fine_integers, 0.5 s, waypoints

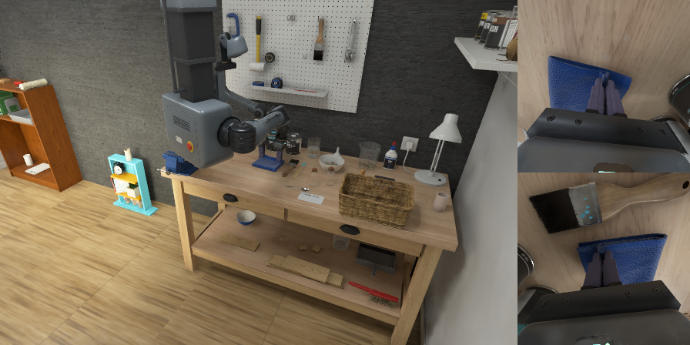R 574 56 924, -3 5 -100, -92 -40 1, 7. L 530 164 924, 1 -5 -100, 92 40 -1, 8. Base. Camera -691 -1138 1812, 59 64 -50, 74 -67 0
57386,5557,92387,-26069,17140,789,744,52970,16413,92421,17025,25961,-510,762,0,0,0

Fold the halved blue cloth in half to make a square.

58253,5924,91174,-25966,17164,671,1843,53735,16763,91186,17139,25812,-421,2262,-21,51,3
